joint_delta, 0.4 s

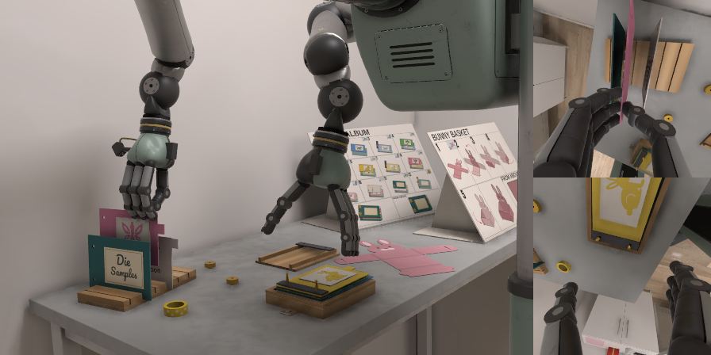R joints 90 6 -112 132 -61 -29 15, 278 57 139, 10 30 -95, -96 -23 -17, 126, tips 0 -76 145, 23 74 146, 0 73 147, -23 74 146. L joints 104 7 -128 76 -71 18 -105, 592 145 167, -3 24 -97, 16 -96 -24, 0, tips 0 7 145, 23 -7 146, 0 -7 146, -23 -7 146. Torso joints 818. Base. Camera -289 830 376, 64 -76 -14, -77 -64 -4

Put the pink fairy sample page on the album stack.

R543519524534510472382500t500500500i500500500m500500501r500499500 L599507512527464621586500t500483491i500507497m500507497r500507497 T499 B500500500
